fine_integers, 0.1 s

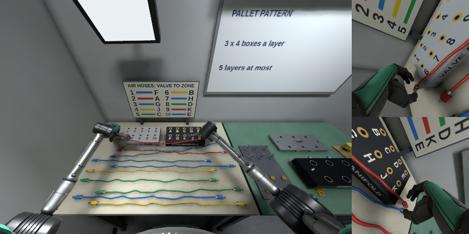R 548 -209 61, 3 -45 -89, 100 4 1, 29, tips 15 25 124, 24 69 125, 7 69 125, -10 40 66, -21 39 60. L 545 376 64, 3 43 -90, -100 4 -2, 30, tips 15 -25 124, 23 -70 125, 6 -70 125, -10 -40 66, -22 -39 59. Base. Head 0 40. Camera 90 0 616, 76 0 -65, 0 -100 0
54842,-20916,6100,19218,19869,-4463,2915,1533,2471,12410,2384,6888,12496,657,6885,12491,-998,4020,6571,-2107,3891,5960,54478,37650,6371,-19293,19959,4224,3006,1503,-2454,12393,2324,-6960,12501,639,-6960,12507,-998,-4004,6646,-2168,-3884,5933,0,0,0,6,6993

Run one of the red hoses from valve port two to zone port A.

54891,-21360,5895,18168,18972,-5840,2908,1544,2495,12414,2382,6895,12494,658,6877,12506,-1007,4038,6530,-2076,3890,5955,54500,38208,6067,-18306,19161,5512,3004,1491,-2429,12416,2323,-6967,12499,642,-6974,12487,-1004,-4008,6645,-2148,-3880,5943,2,1,5,10,6994
